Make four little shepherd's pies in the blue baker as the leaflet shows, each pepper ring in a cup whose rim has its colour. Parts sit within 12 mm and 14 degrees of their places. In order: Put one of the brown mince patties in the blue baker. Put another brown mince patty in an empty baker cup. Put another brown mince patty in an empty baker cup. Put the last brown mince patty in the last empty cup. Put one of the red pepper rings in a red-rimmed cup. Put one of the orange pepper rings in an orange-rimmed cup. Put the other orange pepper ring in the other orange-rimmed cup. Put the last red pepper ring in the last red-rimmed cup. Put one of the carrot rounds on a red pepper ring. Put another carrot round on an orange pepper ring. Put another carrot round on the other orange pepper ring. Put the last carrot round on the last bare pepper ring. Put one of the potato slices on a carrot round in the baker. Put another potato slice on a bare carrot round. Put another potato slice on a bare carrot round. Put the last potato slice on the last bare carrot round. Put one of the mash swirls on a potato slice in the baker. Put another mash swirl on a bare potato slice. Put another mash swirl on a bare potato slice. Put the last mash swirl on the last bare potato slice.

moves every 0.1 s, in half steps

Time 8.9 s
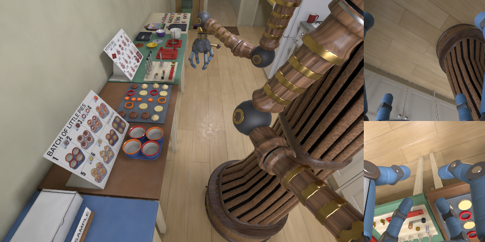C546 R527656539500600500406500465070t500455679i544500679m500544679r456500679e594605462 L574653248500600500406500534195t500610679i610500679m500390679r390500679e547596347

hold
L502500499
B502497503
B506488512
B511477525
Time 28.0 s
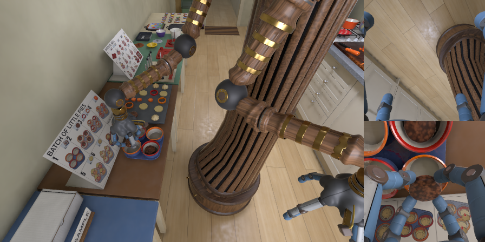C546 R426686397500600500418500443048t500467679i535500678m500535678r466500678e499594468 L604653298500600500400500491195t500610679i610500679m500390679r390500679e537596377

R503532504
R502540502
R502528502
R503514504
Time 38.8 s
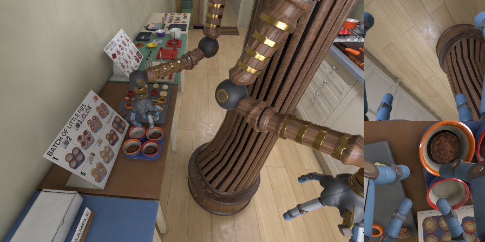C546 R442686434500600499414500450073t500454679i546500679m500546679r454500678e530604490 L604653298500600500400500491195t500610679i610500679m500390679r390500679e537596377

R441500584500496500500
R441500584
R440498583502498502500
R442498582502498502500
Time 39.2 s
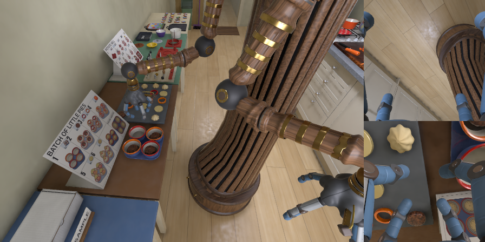C546 R429686453500600500415500447073t500453679i546500679m500546679r454500678e526604491 L604653298500600500400500491195t500610679i610500679m500390679r390500679e537596377

R440500579500496500500
R432500574
R424504561502498502500
R414508543502498502500
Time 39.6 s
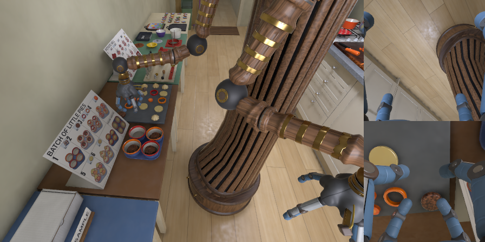C546 R413687467500600500416500445073t500453679i546500679m500546679r454500678e515602491 L604653298500600500400500491195t500610679i610500679m500390679r390500679e537596377

R413510523500498502500e408474499
R418510505500498502500
R435510500500498502500
R456506494500498502500
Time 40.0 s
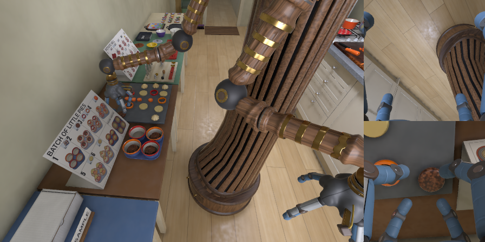C546 R396690469501600500417500444073t500453679i546500679m500546679r454500678e496596490 L603653298500600500400500491195t500610679i610500679m500390679r390500679e538596377

R479500496
hold
hold
hold
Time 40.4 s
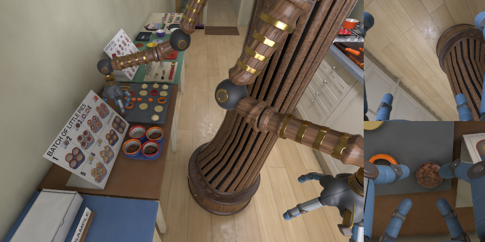C546 R394690468500600500417500444073t500453679i546500679m500546679r454500678e494595489 L604653298500600500400500491195t500610679i610500679m500390679r390500679e538596377

hold
R500500500
R500510498
R503528493
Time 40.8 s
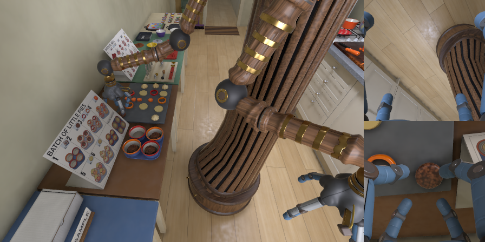C546 R394692468500600500417500444073t500453679i546500679m500546679r454500678e493594489 L603653298500600500400500491195t500610679i610500679m500390679r390500679e538596377

R503538493500498500500
R501538496
R502530500
R502522502
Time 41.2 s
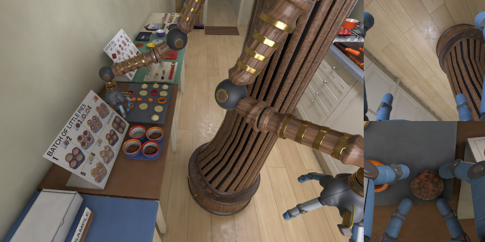C546 R394700467500600500418500443073t500453679i546500679m500546679r454500678e490593488 L603653298500600500400500491195t500610679i610500679m500390679r390500679e538596377

R502510502
R502502502
hold
Ri501500500
hold
Rt500504500i496500500m500496500r504500500
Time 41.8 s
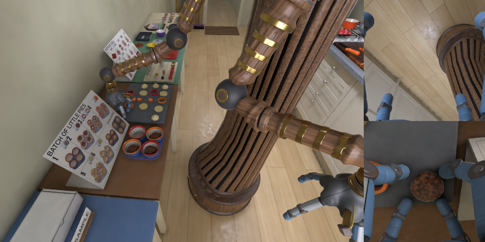C546 R394701467500600500418500443073t500453679i546500678m500546678r454500678e489592488 L604653298500600500400500491195t500610679i610500679m500390679r390500679e538596377

hold
Rt500504500
Rt500504500i496500500m500496500r504500500
Rt500504500i496500500m500496500
Rt500504500i496500500r504500500
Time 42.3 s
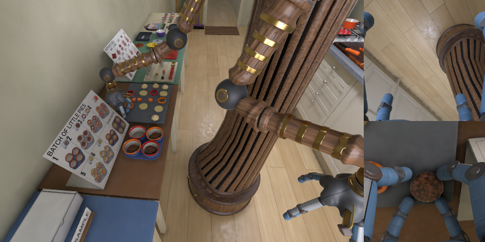C546 R394701467500600500418500443062t500459679i541500678m500541678r459500678e489592488 L604653298500600500400500491195t500610679i610500679m500390679r390500679e538596377

Rt500504500i496500500m500496500r504500500
Rt500504500i496500500m500496500
Rt500504500i496500500r504500500
Rt500504500i496500500m500496500r504500500
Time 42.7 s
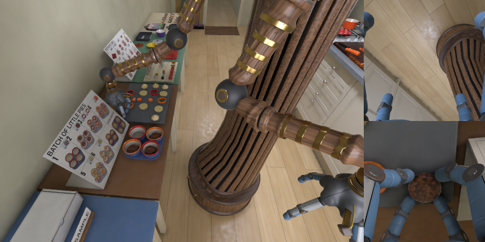C546 R394701467500600500418500443054t500464679i537500679m500538679r463500678e489592488 L604653298500600500400500491195t500610679i610500679m500390679r390500679e538596377

Rt500499500i501500500m500501500
Rt500501499i497500499m500498499r502500499
Rt500504498i493500497m500493497r506500497
Rt500506498i492500497m500492497
Rm500493498
Rt500504499
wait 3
R502498502
R502490502
R500476502
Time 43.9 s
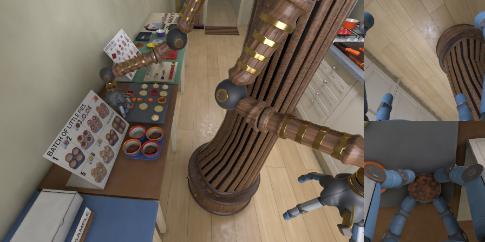C546 R394700467500600500418500443051t500465678i536500678m500536678r465500678e490593488 L603653298500600500400500491195t500610679i610500679m500390679r390500679e538596377

R502456502
R509442502
R532440508
R561448511
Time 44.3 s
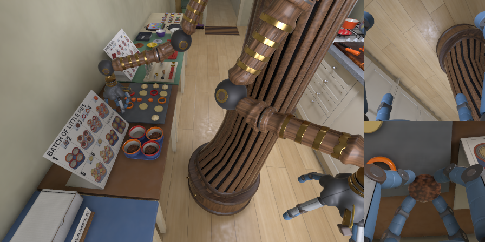C546 R397689467500600500418500443050t500466678i536500678m500535678r465500678e497596490 L603653298500600500400500491195t500610679i610500679m500390679r390500679e538596377

R582472503i494500498m501495498
R589492487
R577502457
R560502428
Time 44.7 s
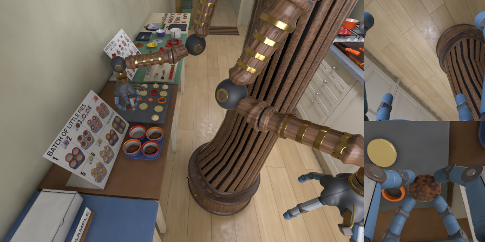C546 R414685464499600500418499443050t500466678i535499678m500535678r465499678e515602491 L604653298500600500400500491195t500610679i610500679m500390679r390500679e538596377

R543502413
R534502408
R531502407
R531500407
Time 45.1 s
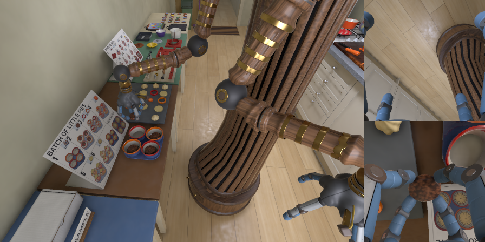C546 R422686443500600501418500443049t500466678i535499678m500535678r465499677e516602487 L603653298500600500400500491195t500610679i610500679m500390679r390500679e537596377

R528498413
R526498422
R521498439
R516500456
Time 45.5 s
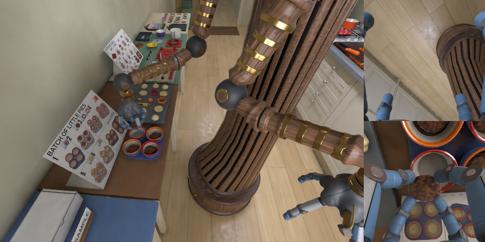C546 R428686426500600501418500443049t500466678i535499678m500535678r466499677e514601483 L604653298500600500400500491195t500610679i610500679m500390679r390500679e537596377

R508498478
hold
hold
Rt500504499r504500499
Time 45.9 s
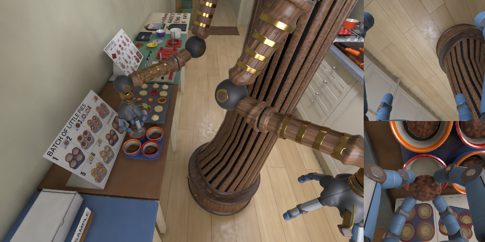C546 R429686422500600500418500443049t500466678i535499678m500535678r466499677e513601482 L604653298500600500400500491195t500610679i610500679m500390679r390500679e537596377

R502502502
R502520502
R502538502t500503498
R502534502
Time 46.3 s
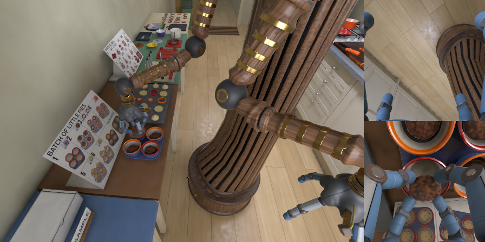C546 R429691422500600500418500443048t500467678i535500678m500535678r466500678e512600482 L604653298500600500400500491195t500610679i610500679m500390679r390500679e537596377

R500520502
R500508502
hold
hold
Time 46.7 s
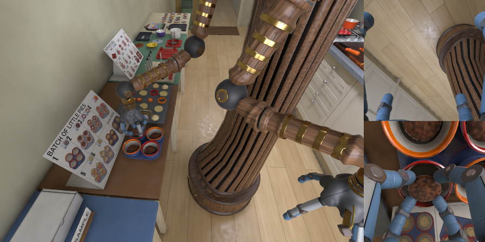C546 R429694422500600500418500443049t500466678i535500678m500535678r466500678e512600482 L604653298500600500400500491195t500610679i610500679m500390679r390500679e537596377

Rt500502499i496500499m501497499r503500499
R500496502t500501500i499500500m500499500r501500500
R500492502t500499500i501500500m500501500r499500500
R501490504t500499500i501500500m500501500r498500500
R503486504t500498500i502500500m500502500r498500500
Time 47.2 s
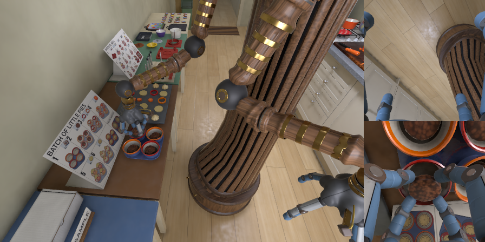C546 R429692422500600500418500443051t500465678i536500678m500536678r465500678e512600482 L604653298500600500400500491195t500610679i610500679m500390679r390500679e537596377

R503482506t500497500i503500500m500503500r497500500
R503474516t500494500i506500500m500506500r494500500
R504468532t500492500i507500500m500507500r492500500
R509478559t500493501i506500501m500506501r493500501
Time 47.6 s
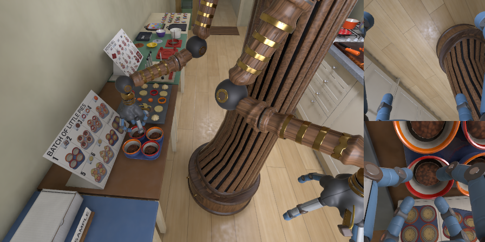C546 R429687426500600500418500443063t500459678i541500678m500541678r459500678e515601484 L604653298500600500400500491195t500610679i610500679m500390679r390500679e537596377

R512492587500498500500m500504501
R513498603
R515500609500498500500t500499500i501500500
R515500609m500501500
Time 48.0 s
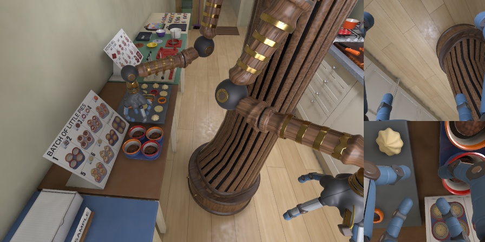C546 R432686446500600499418499442070t500455679i545500679m500545679r455500679e526604490 L604653298500600500400500491195t500610679i610500679m500390679r390500679e538596377

R514500609502498500500
R514500609502496500500
R514500609
R514500609502498500500
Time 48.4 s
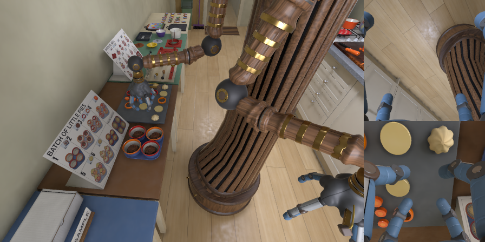C546 R435686471500600499420499440071t500455679i545500679m500545679r455500679e536605495 L604653298500600500400500491195t500610679i610500679m500390679r390500679e537596377

R514500607502498500500
R514500607500498500500
R514500609500498500500
R514504609502498500500
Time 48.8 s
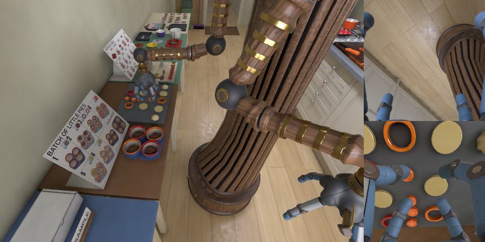C546 R438686494500600499421499439071t500455679i545500679m500545679r455500679e541605497 L604653298500600500400500491195t500610679i610500679m500390679r390500679e537596377

R514506607502498500500
R513510601502498500500
R513514591502498500500
R509512571
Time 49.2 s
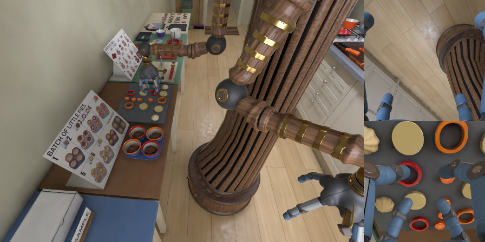C546 R440688514500600499422500437071t500455679i545500679m500545679r455500679e542605498 L604653298500600500400500491195t500610679i610500679m500390679r390500679e537596377

R508510551502498502500
R503506528
hold
R502498500
